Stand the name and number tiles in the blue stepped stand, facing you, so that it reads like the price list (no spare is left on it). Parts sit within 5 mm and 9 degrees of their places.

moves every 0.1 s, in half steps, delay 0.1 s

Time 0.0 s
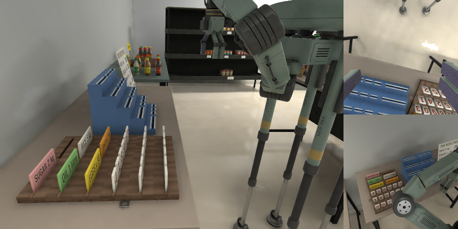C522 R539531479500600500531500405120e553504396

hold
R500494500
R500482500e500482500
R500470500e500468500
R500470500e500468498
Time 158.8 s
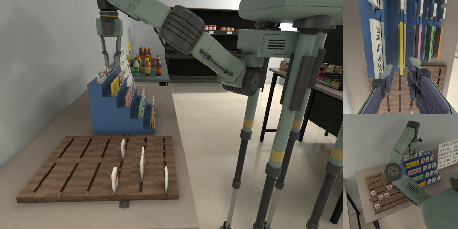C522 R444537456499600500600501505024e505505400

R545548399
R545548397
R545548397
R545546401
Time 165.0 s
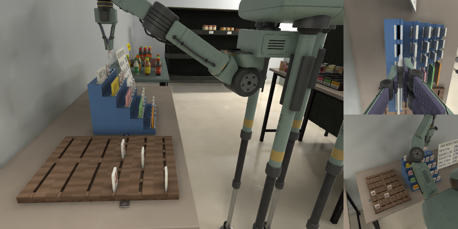C522 R429527501501600500600499505005e489500442

R496568500
R498548496
R500526498
hold
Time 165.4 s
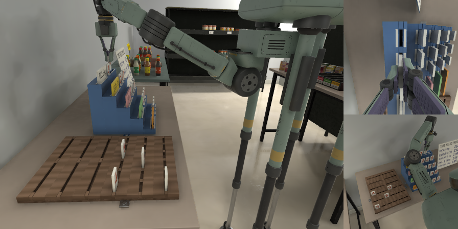C522 R429539502500600500600500505005e487505439

hold
hold
R500508500
R500516500
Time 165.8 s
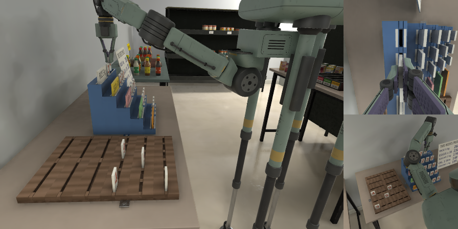C522 R429540502500600500600500505005e486506438

R500526500
R500528500
R500520500
hold
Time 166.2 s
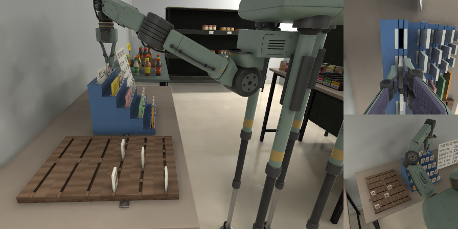C522 R429545502500600500600500505005e486508437

hold
hold
R500500500500500500518
hold
hold
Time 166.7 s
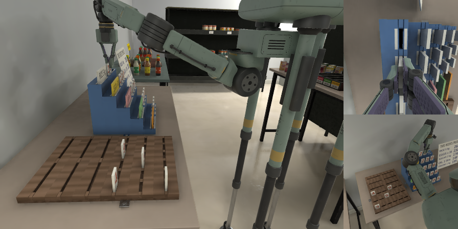C522 R429545502500600500600500505007e486508436

hold
hold
hold
hold
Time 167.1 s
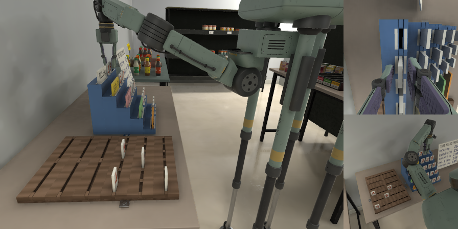C522 R429545502500600500600500505024e486508436

hold
hold
hold
R500470500
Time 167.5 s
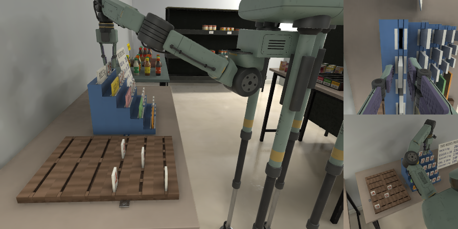C522 R429545502500600500600500505024e486508436

R502438494
R514420471
R525426445
R536456418
